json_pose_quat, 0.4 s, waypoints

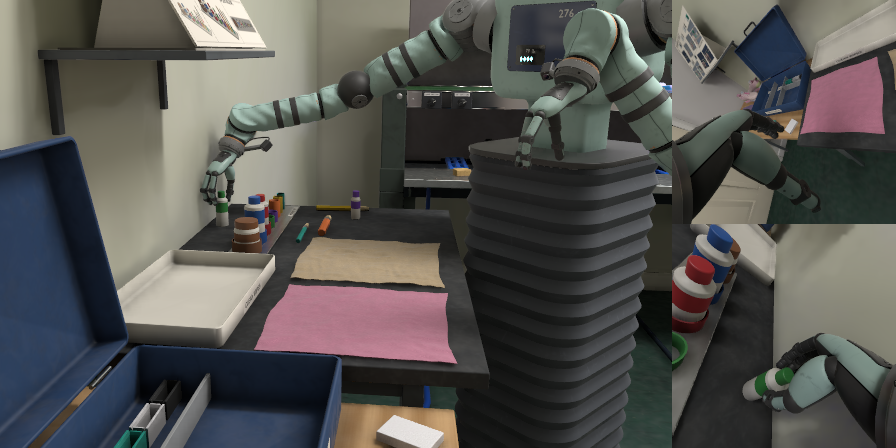R 495 -583 67, 0 0 -100, 97 23 0, 33, tips 13 18 104, 18 62 105, 4 64 105. L 383 202 258, 0 0 -100, -100 0 0, 81, tips 13 10 103, 18 -89 104, 3 -90 105. Base. Camera 1230 736 413, -62 -74 -26, -77 64 0
{"right": {"position": [0.495, -0.583, 0.067], "rotation": [0.001, 0.619, 0.786, 0.001], "gripper": 0.033, "thumb": [0.013, 0.018, 0.104], "index": [0.018, 0.062, 0.105], "middle": [0.004, 0.064, 0.105]}, "left": {"position": [0.383, 0.202, 0.258], "rotation": [0.001, 0.707, -0.707, -0.001], "gripper": 0.081, "thumb": [0.013, 0.010, 0.103], "index": [0.018, -0.089, 0.104], "middle": [0.003, -0.090, 0.105]}, "base": [0.000, 0.000, 0.000]}

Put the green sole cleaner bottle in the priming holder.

{"right": {"position": [0.495, -0.583, 0.058], "rotation": [-0.001, 0.621, 0.784, -0.001], "gripper": 0.036, "thumb": [0.012, 0.015, 0.104], "index": [0.018, 0.063, 0.105]}, "left": {"rotation": [0.001, 0.707, -0.707, 0.000]}, "base": [0.001, 0.000, 0.001]}
